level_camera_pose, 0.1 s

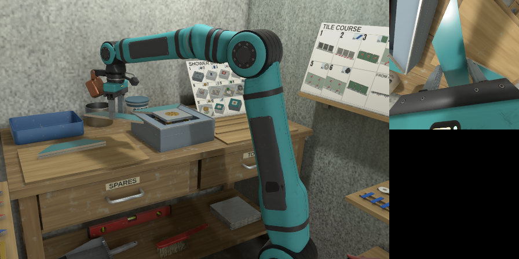R -281 386 1233, -1 100 -1, -24 -2 -97, 59. Camera 517, 1 34 94, 100 -3 0
R430597558499600499476498403059

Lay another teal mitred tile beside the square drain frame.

R446597566499600498442498418048
